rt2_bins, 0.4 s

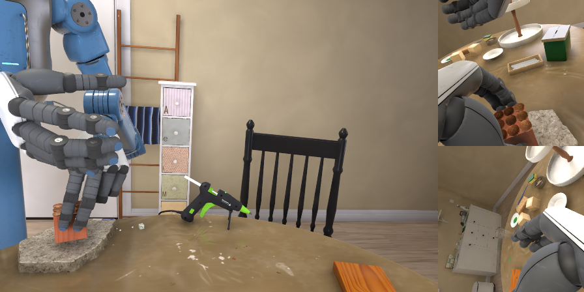R 641 24 313, 63 78 2, 72 -58 -39, 136, tips 21 -15 175, 30 148 177, 6 149 178, -18 150 173, -40 147 146. L 491 25 76, 3 -34 -94, -92 37 -17, 51, tips 22 -29 176, 34 -101 178, 9 -101 178, -14 -60 79, -31 -60 72. Camera 1051 -236 361, -59 77 -22, 78 62 6

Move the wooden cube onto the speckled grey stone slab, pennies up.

0 128 128 128 128 128 128 0 128 128 128 128 128 128 128 128 128 128 128 128 128 128 128 128 128 123 128 128 128 186 128 128 128 128 128 128 128 128 128 128 128 128 128 128 128
